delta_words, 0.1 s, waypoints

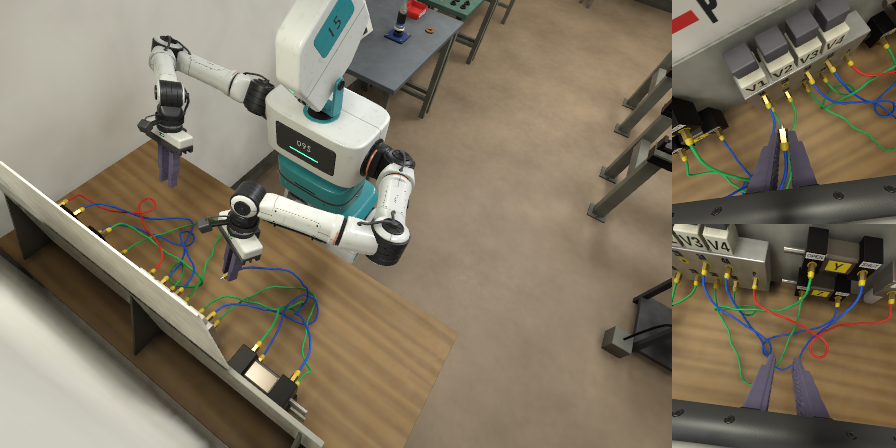R -411 854 719, -20 94 -29, -83 0 56, 26. L -190 862 432, -25 95 -18, -57 1 82, 15. Base. Camera 1095, 8 82 57, 100 -9 0

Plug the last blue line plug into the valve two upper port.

R right 0 tipaway 0 L left 23 down 12 away 5 ccw 8 tipleft 1 close 15 B500500500
